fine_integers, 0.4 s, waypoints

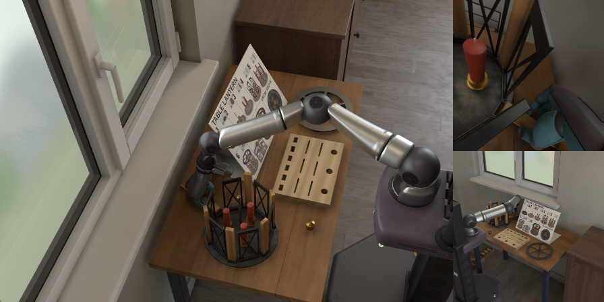R 698 91 36, -18 -15 -97, 51 83 -22, 9, tips 15 30 124, 15 64 125, 6 44 65, -9 40 58, -21 40 52. Base. Camera 241 1118 1631, 22 -60 -77, -96 -28 -5
69830,9137,3598,-8184,-28800,2899,876,1528,3011,12419,1505,6371,12520,637,4405,6505,-945,4013,5758,-2123,3991,5226,0,0,0

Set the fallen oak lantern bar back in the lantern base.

69841,9161,4577,-8187,-28803,2898,0,1736,5278,11622,1867,4076,11637,638,4504,6263,-1045,4135,5638,-2115,4084,5139,-19,13,0
